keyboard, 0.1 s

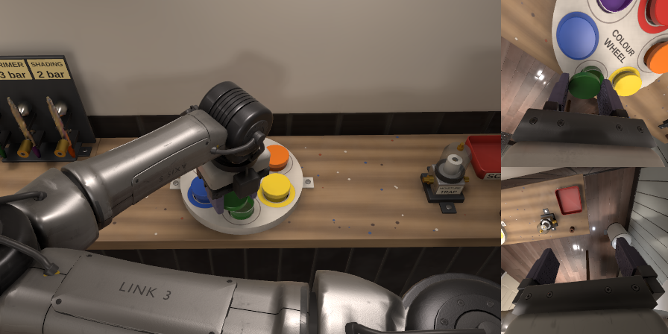R 496 327 546, 0 100 0, 100 0 4, 94. L -37 568 451, -6 99 9, 87 1 50, 48. Base. Camera 637, -1 75 66, 100 1 0

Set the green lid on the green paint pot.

L> d4 f3 x2
